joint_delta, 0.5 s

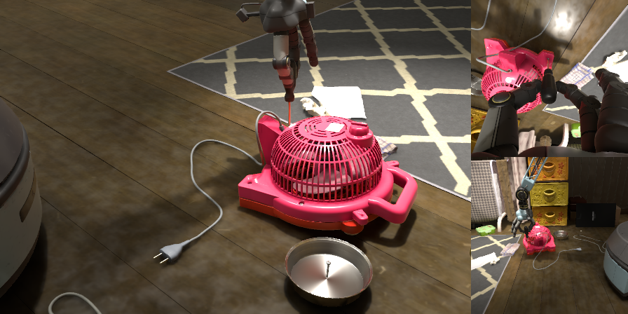R joints -20 76 4 71 154 -30 160, 827 269 220, 15 -10 -98, 46 89 -2, 19, tips 0 -24 175, 30 94 176, 0 18 177, -30 94 176. Torso joints 133. Camera 544 -824 707, 12 84 -53, 99 -14 1

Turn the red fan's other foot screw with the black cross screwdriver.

R527509538503435512413485t500515495i500500500m500479491
